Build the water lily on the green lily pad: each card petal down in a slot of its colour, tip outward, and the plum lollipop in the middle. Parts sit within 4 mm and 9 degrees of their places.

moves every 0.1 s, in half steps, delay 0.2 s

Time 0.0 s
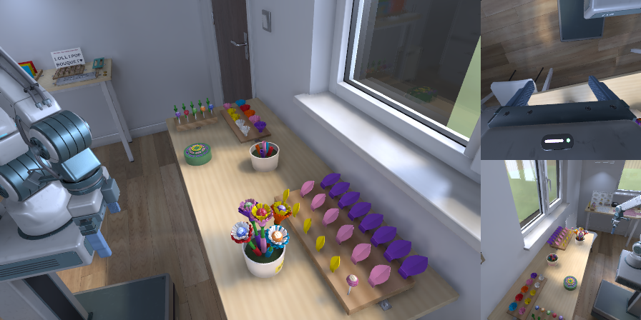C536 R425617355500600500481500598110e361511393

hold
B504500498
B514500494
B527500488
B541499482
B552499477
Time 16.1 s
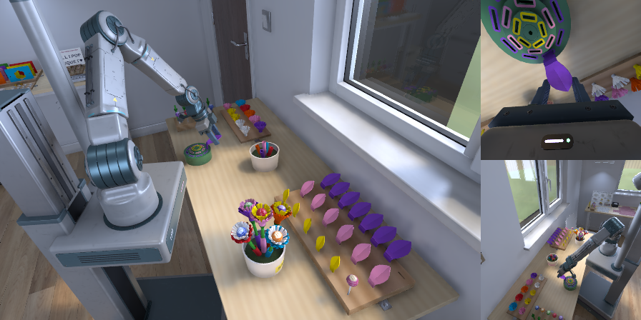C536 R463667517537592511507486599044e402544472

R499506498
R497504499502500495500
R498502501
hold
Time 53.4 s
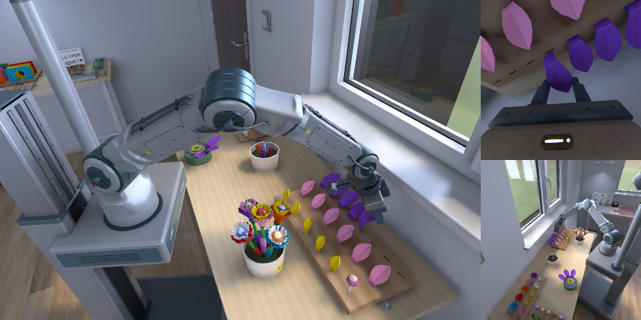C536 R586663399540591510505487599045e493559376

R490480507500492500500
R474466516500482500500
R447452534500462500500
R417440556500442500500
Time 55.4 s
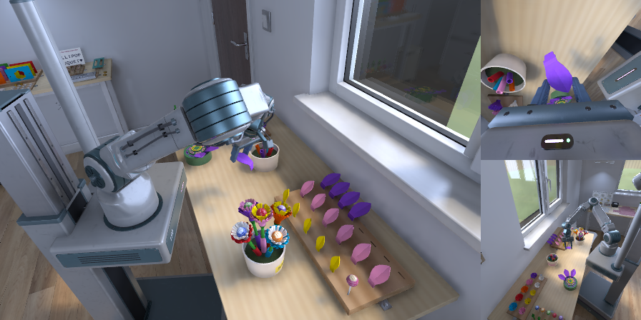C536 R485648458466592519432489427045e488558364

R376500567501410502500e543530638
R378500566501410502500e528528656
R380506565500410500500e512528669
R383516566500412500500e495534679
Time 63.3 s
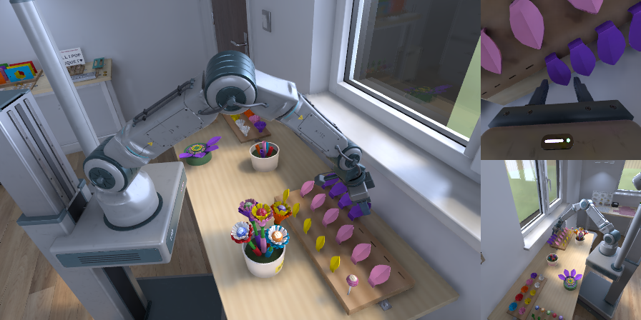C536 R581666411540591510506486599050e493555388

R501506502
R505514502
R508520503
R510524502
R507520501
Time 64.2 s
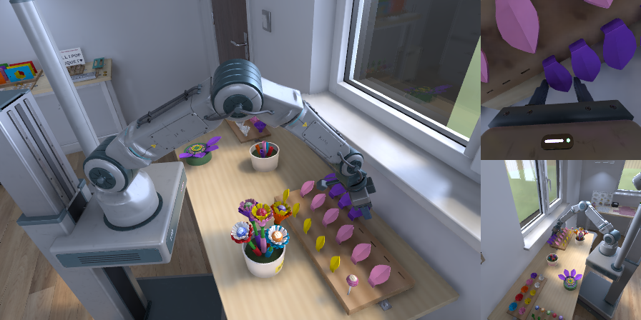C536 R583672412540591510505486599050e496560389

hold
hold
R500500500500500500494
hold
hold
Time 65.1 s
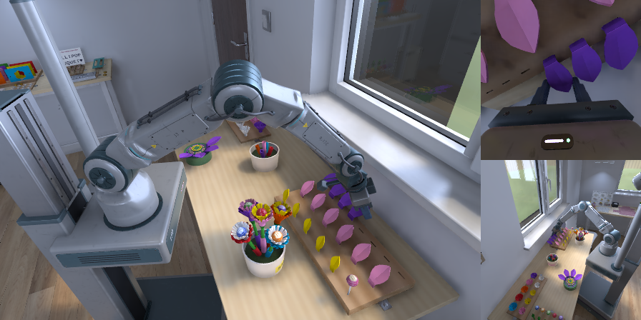C536 R584672412540591510506486599045e496560389

R500494500
R500486500
R498474501
R493460499e484474489
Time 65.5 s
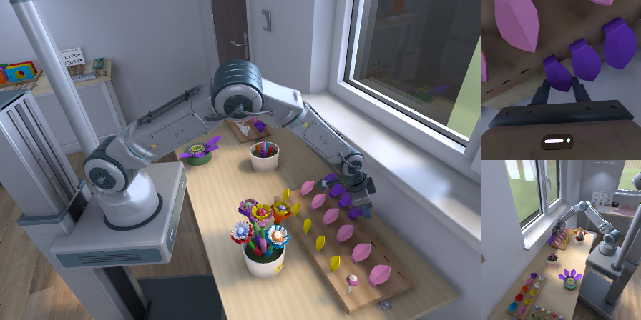C536 R584672412540591510505486599045e496560389

R492468497e486480489
R497486497
hold
hold
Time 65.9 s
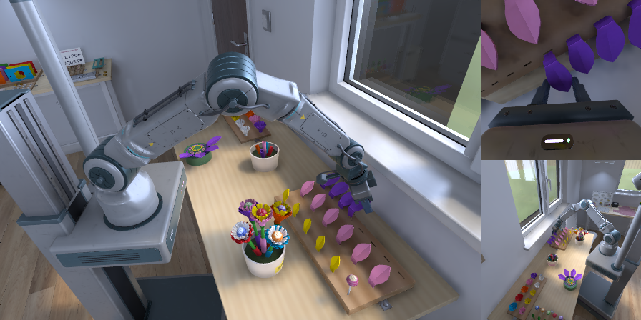C536 R583665411540591510505486599045e493556387

hold
R496496502500498500500
R492490506500494500500
R471474519500484500500
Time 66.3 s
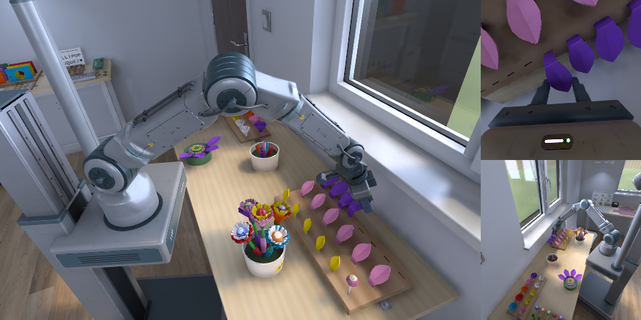C536 R583665411540591510505486599045e493556387

R445456535500470500500
R413440555500454500500
R390434568500440500500
R376442576500432500500
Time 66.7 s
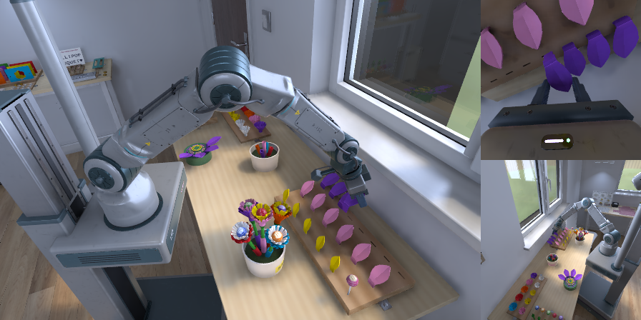C536 R579662414539591513498487599045e489551385

R371456580500430500500
R368476582501430502500
R367492580501428502500
R366500578501428502500e489504465
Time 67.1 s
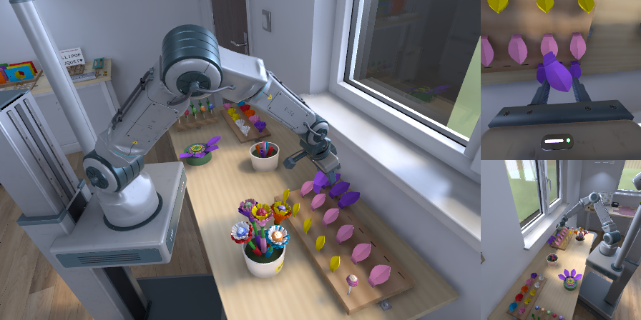C536 R553649430530591530452488587045e477540376

R366500578500428500500e498510475
R366500578500428500500
R366500578501428502500
R367500575501430502500
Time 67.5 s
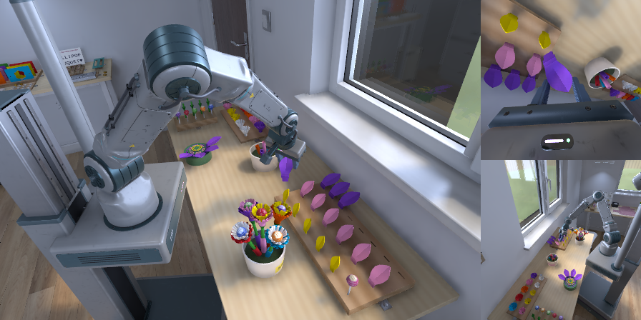C536 R525648446512591539416488552045e474539370

R366502573500430500500
R366500573500428500500
R368500573499428503500
R369500570499430503500e544528557
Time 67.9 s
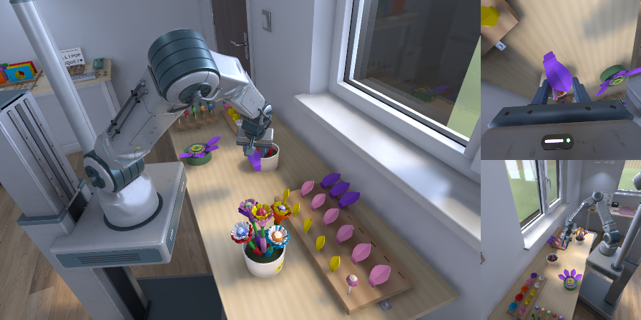C536 R501648459494591540401489511045e477541372

R369502570500430500500e544528572
R370500567500430500500e541528589
R371500569500430500500e537530606
R373500568500432500500e532534619
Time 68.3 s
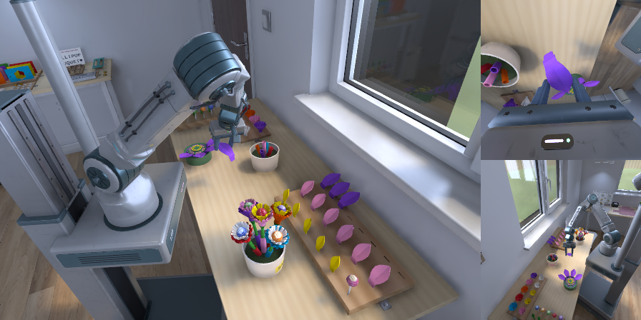C536 R470648476473592530411489456045e485546384

R372502567500432500500
R374508566500430500500
R377520564501432502500
R392536558501440502500
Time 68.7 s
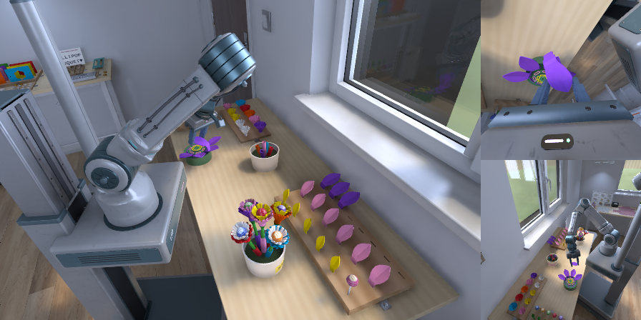C536 R443648490463592513443489419045e492552409

R411548545500450500500
R439550531502466499500
R464546518502482499500
R487536506500492500500
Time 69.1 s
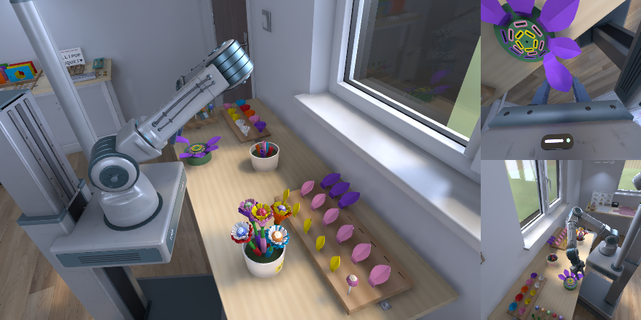C536 R421655502460592496483488402045e490563438

R497524503
R500514500
R500506500
hold
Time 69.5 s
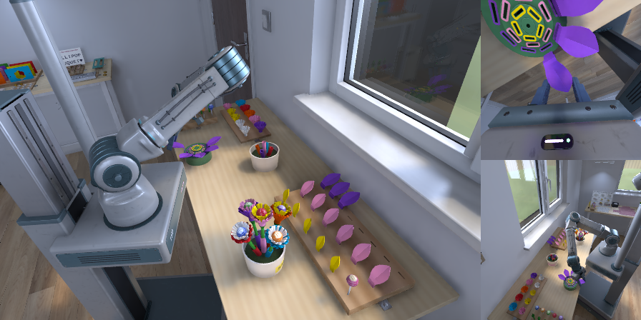C536 R416662504461592492493488401045e488569447

hold
R502500499
hold
hold
hold
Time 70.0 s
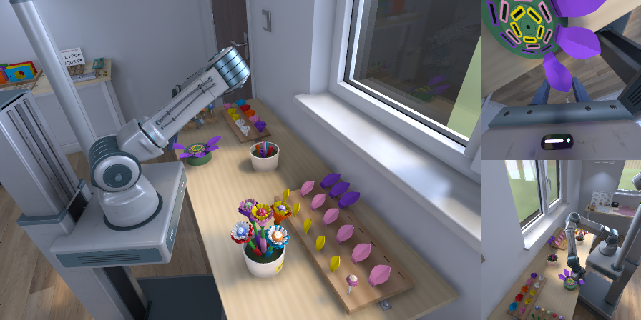C536 R416664504461592492492488401045e488569447

R500500500499500498500
R502502499
R502504499497500497500
R504504500497500497500
R504504500497498497500
R504506500
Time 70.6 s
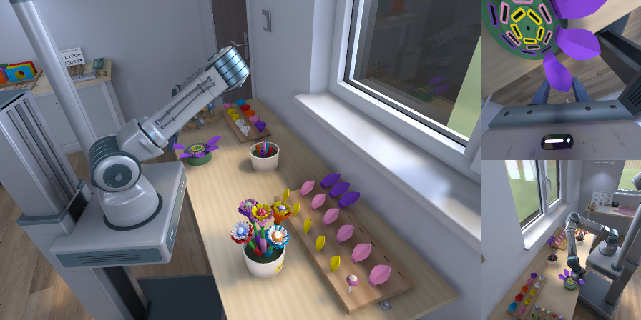C536 R417664504462592491492487401045e487569448

R503508501500500500500
R501510502
R503508501499500503500
R503506501498500505500
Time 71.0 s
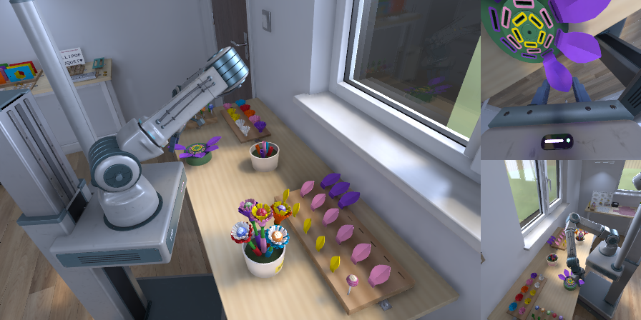C536 R417665504463592490493486401045e487570449

R504506500499500507500
R502508499499500507500e517526493
R502506499498500505500
R500506500498500505500
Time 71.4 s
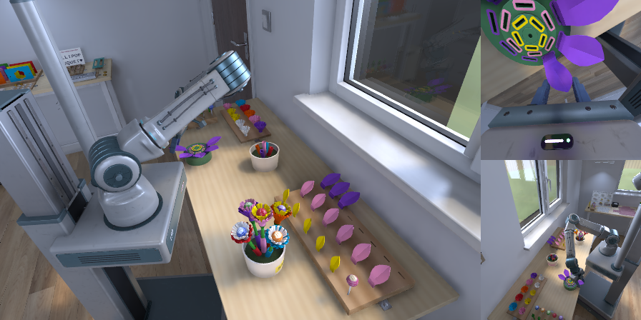C536 R418667505460591489493485401045e489573448

hold
hold
hold
R502500499500500500506
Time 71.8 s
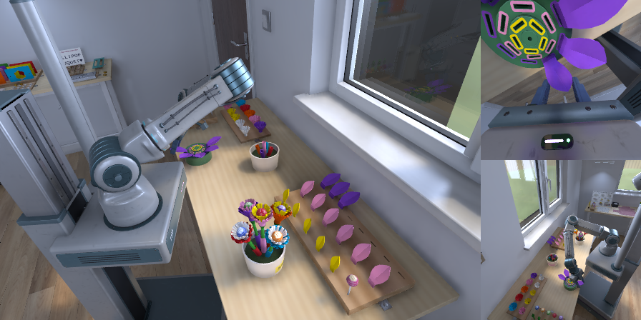C536 R418668505457590488494484402045e491577448

hold
R500500500
hold
R500498500
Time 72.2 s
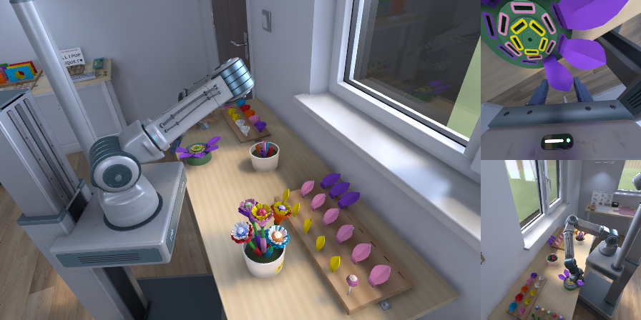C536 R418668505457590488494484402051e491577448

R500496500
R500488500
R499476498
R499462498
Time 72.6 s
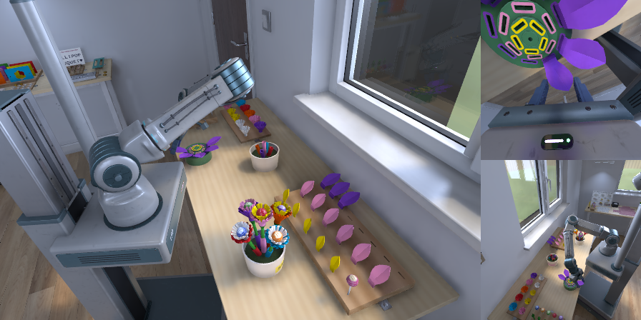C536 R418668505457589488494484402051e491576448

R502452499
R509450496500506500500
R523458488500514500500
R546470476500528500500
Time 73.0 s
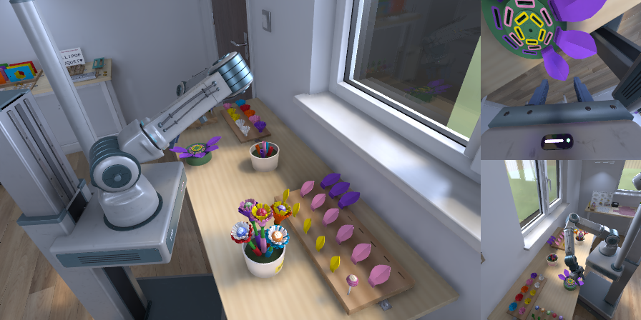C536 R418660505457590488493484402051e490572446

R573486462500546500500
R598494451500560500500e526462375
R614498442502568499500e517460359
R620500439502572499500e504456359
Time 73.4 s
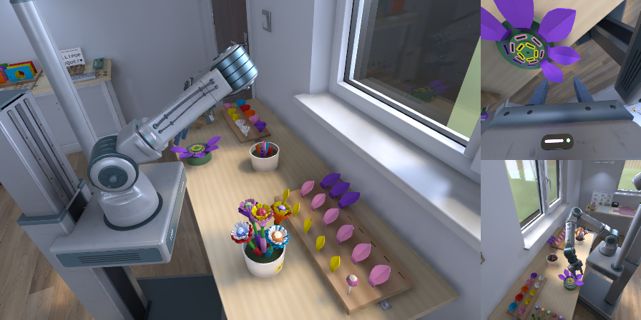C536 R430654499456590499469484406051e493564432

R622500438499574498500e488454368
R623500438499574498500e476456380
R626500439499574498500
R625500437500574500500
